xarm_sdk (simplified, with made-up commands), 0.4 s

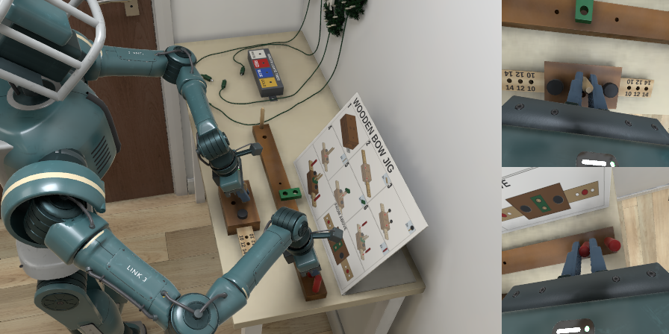R 568 -243 64, 35 0 -94, -1 -100 0, 15. L 453 -3 73, 37 -5 -93, -14 -99 -1, 11. Base. Camera 245 -873 1185, 16 65 -75, 98 -21 3
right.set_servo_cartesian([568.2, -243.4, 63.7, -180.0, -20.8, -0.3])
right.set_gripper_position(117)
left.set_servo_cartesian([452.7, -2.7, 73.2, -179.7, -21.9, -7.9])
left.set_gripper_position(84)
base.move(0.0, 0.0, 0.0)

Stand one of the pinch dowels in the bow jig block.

right.set_servo_cartesian([568.0, -243.5, 65.7, -180.2, -20.6, -0.1])
right.set_gripper_position(0)
left.set_servo_cartesian([450.7, -2.3, 71.3, -179.7, -20.8, -7.9])
left.set_gripper_position(2)
base.move(-0.1, 0.1, 0.0)
